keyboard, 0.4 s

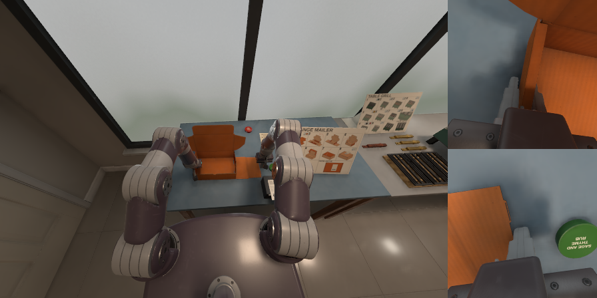R 246 847 507, 3 100 0, 100 -3 4, 0. L -182 837 501, -4 91 41, 100 2 5, 14. Base. Camera 859, 0 80 61, 100 0 0

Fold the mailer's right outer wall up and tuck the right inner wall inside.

R> a6 r4 s1 j5 L> x2
